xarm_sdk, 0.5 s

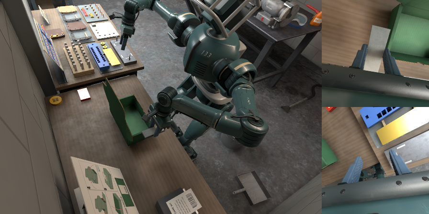R 367 -333 975, 28 8 -96, -26 -95 -15, 60. L 438 205 904, 17 1 -99, 0 -100 -1, 35. Base. Camera 727 595 1647, -39 -51 -77, -87 48 13
right.set_servo_cartesian([367.3, -333.4, 975.1, -170.9, -14.5, -17.3])
right.set_gripper_position(465)
left.set_servo_cartesian([437.6, 204.6, 904.1, -179.6, -9.5, -0.3])
left.set_gripper_position(269)
base.move(0.0, 0.0, 0.0)

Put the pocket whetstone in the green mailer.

right.set_servo_cartesian([367.1, -333.4, 975.1, -170.8, -14.5, -17.3])
left.set_servo_cartesian([472.6, 119.8, 867.2, -179.9, -9.6, 0.9])
left.set_gripper_position(239)
base.move(0.0, -0.2, 0.0)
